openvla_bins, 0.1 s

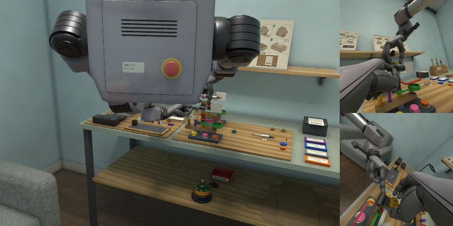R 174 -64 1497, -2 96 29, -92 -13 37, 29, tips 14 25 124, 22 69 125, 5 69 125, -11 40 66, -27 38 59. L 105 25 1467, 80 55 25, -42 80 -43, 0, tips 32 -78 95, 26 -106 124, 5 -40 64, -11 -37 59, -27 -36 54. Base. Camera 1377, 2 -95 -30

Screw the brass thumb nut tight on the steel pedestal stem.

129 128 128 128 128 128 73 128 130 128 128 126 128 128 126 128 128 128 128 128 128 128 128 128 128 128 128 128 0 128 128 128 128 128 128 128 128 128 128 128 128 128 128 128 128 128 128
